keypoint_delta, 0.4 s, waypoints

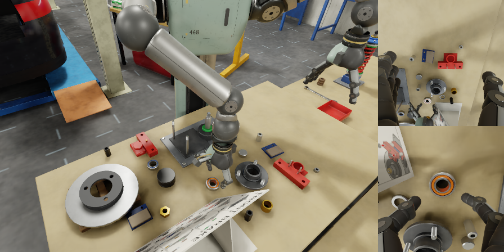R 104 648 458, -1 100 0, -49 -1 87, 63, tips 0 -41 145, 23 103 129, 0 39 147, -23 103 129. L 472 391 626, 2 100 1, 53 0 -85, 126, tips 0 76 145, 23 -74 147, 0 -74 147, -23 -74 147. Base. Camera 707, 1 67 74, 100 -1 0

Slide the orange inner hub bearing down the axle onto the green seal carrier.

R491537501502500495498500503t500500500i500500500m500501500r500500500 L500500500 B500500500
